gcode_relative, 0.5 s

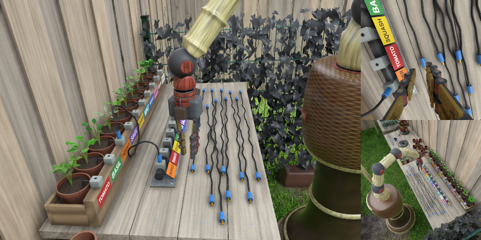R 620 263 82, 0 1 -100, -96 27 0, 22. Base. Camera 524 1026 579, 13 -88 -45, -99 -11 -7

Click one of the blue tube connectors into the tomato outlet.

G91 G1 X-6.4 Y3.3 Z-15.6 A2.3 B-0.5 C12.0 S22.0
